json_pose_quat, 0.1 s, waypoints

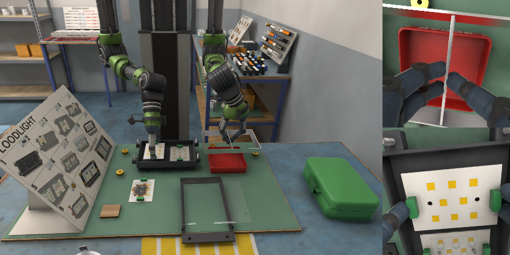R 439 -26 831, -1 -1 -100, -100 0 1, 91, tips 0 -46 146, 12 62 146, -12 62 146. L 429 252 862, 0 -10 -100, 0 100 -10, 0, tips 0 8 145, 12 -7 146, -12 -7 146. Base. Camera 1183 70 1347, -87 4 -50, 5 100 1
{"right": {"position": [0.439, -0.026, 0.831], "rotation": [0.008, 0.709, -0.706, -0.001], "gripper": 0.091, "thumb": [0.000, -0.046, 0.146], "index": [0.012, 0.062, 0.146], "middle": [-0.012, 0.062, 0.146]}, "left": {"position": [0.429, 0.252, 0.862], "rotation": [0.002, 0.001, -0.999, 0.049], "gripper": 0.000, "thumb": [0.000, 0.008, 0.145], "index": [0.012, -0.007, 0.146], "middle": [-0.012, -0.007, 0.146]}, "base": [0.000, 0.000, 0.000]}

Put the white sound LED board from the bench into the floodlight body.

{"right": {"position": [0.438, -0.025, 0.818], "rotation": [0.005, 0.708, -0.706, -0.008], "gripper": 0.077, "thumb": [0.000, -0.033, 0.145], "index": [0.012, 0.051, 0.148], "middle": [-0.012, 0.050, 0.148]}, "left": {"position": [0.429, 0.251, 0.862], "rotation": [0.000, 0.003, -0.999, 0.047], "thumb": [0.000, -0.005, 0.139], "index": [0.012, 0.006, 0.140], "middle": [-0.012, 0.004, 0.141]}, "base": [-0.001, 0.000, 0.000]}
